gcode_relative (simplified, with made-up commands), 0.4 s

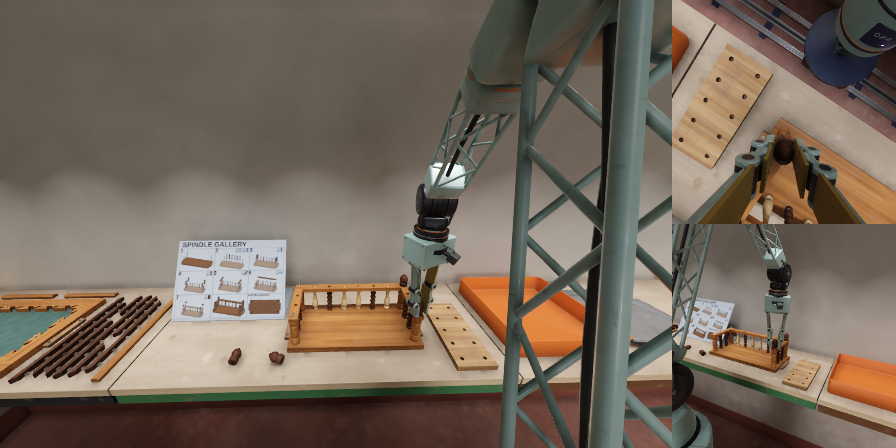R 503 -268 1003, 0 0 -100, -10 99 0, 27. Base. Head -21 20. Camera 67 176 1482, 88 -34 -34, -36 -93 0

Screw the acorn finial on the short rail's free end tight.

G91 G1 X0.7 Y0.3 Z-0.1 A0.0 B0.0 C-19.9 S40.4
